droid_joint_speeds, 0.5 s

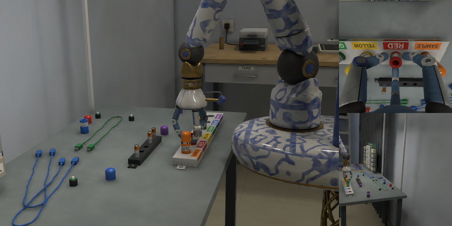R joints -37 19 -33 139 21 26 -74, 355 30 52, 0 -1 -100, 50 87 -1, 37, tips 0 -26 146, 23 13 146, -23 13 146. Torso joints 508. Base. Camera 61 1266 489, 27 -92 -28, -96 -28 -2

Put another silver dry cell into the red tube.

[-0.27, -0.17, -0.14, -0.31, -0.32, 0.45, 0.44, 0.71, 0.000, -0.001, 0.002, 0.001, 0.000, 0.002, 0.000, 0.000, 0.000, 0.000, 0.000, 0.000, 0.000]
